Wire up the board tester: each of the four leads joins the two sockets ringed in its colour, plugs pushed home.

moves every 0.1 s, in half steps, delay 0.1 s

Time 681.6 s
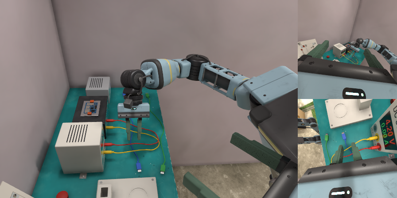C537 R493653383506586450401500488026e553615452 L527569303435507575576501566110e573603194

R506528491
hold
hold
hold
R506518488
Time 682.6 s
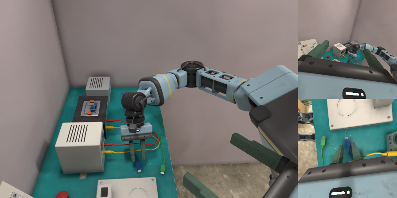C537 R497670373509586450402500482026e551620450 L527569303435507575576501566110e573603194

R502524486
R503518490500500500474
R501510494
R500506497
R503506498502500499500
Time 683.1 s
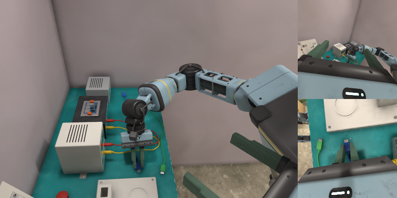C537 R497674371508586450402499482016e550623448 L527569303435507575576501566110e573603194

hold
hold
R508484514500506500500
R517458533502512499500
R521428552500522500500
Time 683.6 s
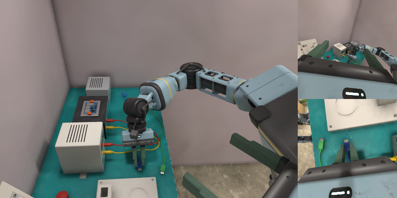C537 R498673372508587450401500484016e551622449 L527570303435507575576501566110e573603194

R524412567500528500500
R529408576500536500500
R531414579500542500500
R533416585500548500500
R533422588502550499500e613436526
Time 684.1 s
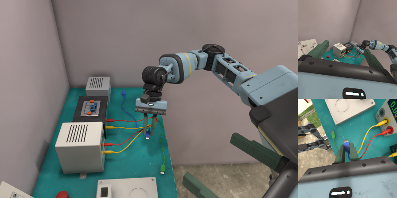C537 R506649392490586451402499519016e572606462 L527569303435507575576501565110e573603194

R531426589502554499500e612448514
R525430591500556500500e605460504
R506446585500556500500
R481468576500558500500
R451494566500558500500
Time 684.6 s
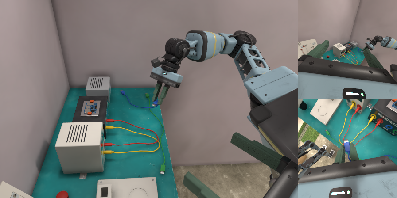C537 R512632414468586460421499561016e600592465 L527569303435507575576501565110e573603194

R428514558500558500500
R408532550502560499500
R396546544502560499500
R397562539500554500500
R409578535501548502500
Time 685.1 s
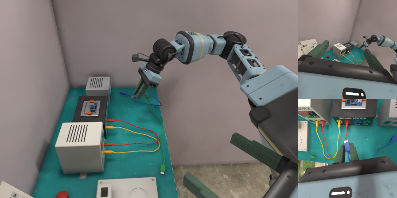C537 R490638431452586485471501596016e590593465 L527569303435507575575501566110e573603194

R431594524501534502500
R451604514501522502500
R472590506
R487568500
R496536498
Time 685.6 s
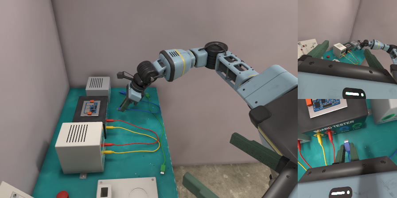C537 R475661436449586496493500600016e575604463 L527569303435507575576501566110e573603194

R499512498500500500500
hold
hold
R480500497
R461498494
R456500495
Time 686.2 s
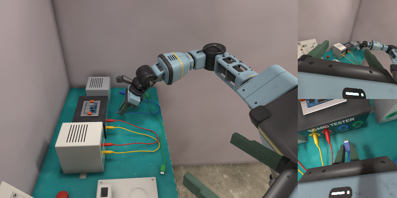C537 R473664436449586496493500600016e573606462 L527569303435507575576501566110e573603194

R463500497
R472498499
R476498498
R476502498
R473502497
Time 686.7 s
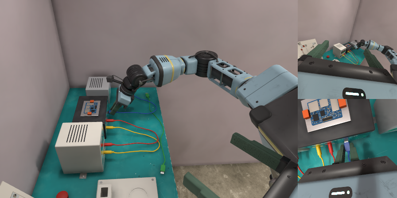C537 R464663435450586496493500600016e565613459 L527569303435507575576501566110e573603194

R476502498
hold
hold
R493502500
R503502500
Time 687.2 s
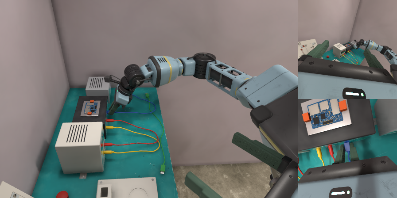C537 R463663435451587497493500600016e563614458 L528569303435507575576501566110e573603194

hold
R502500499
R502500499
hold
R502500499500500500510
hold
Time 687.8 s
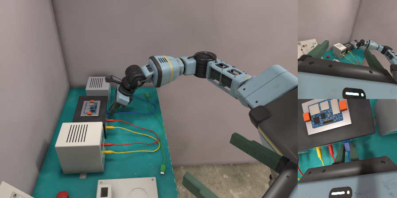C537 R463663435449586497493500600016e565613459 L527569303435507575576501566110e573603194

hold
hold
hold
hold
R516474505
R532452516500504500500
